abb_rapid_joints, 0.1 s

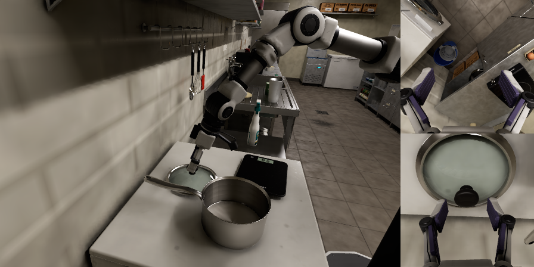R joints 110 21 70 -33 -23 44, 691 -480 73, 27 -20 -94, 60 80 0, 62. L joints 156 0 82 0 -74 0, 564 247 461, 0 0 -100, 0 100 0, 96. Torso joints 746. Camera 1008 78 482, -47 -77 -42, -86 50 4
T_ROB_R: MoveAbsJ [110.4,21.4,69.6,-32.7,-23.0,43.8], vmax, fine, tool0;
T_ROB_R: g_MoveTo 62.4;
T_ROB_L: MoveAbsJ [156.1,0.0,82.3,0.0,-73.7,0.0], vmax, fine, tool0;
T_ROB_L: g_MoveTo 96.0;
Set_torso [746.0];

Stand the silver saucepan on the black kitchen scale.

T_ROB_R: MoveAbsJ [113.7,22.4,70.5,-28.3,-25.4,38.2], vmax, fine, tool0;
